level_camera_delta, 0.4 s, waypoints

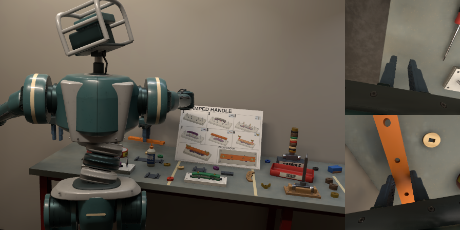R -119 527 1820, 0 100 1, -36 1 -93, 29. L -538 485 1616, 1 100 0, 98 -1 -18, 22. Base. Camera 1388, 1 21 98, 100 -5 0

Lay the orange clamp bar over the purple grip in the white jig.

R447446378500492500490 L500500500 B500500500
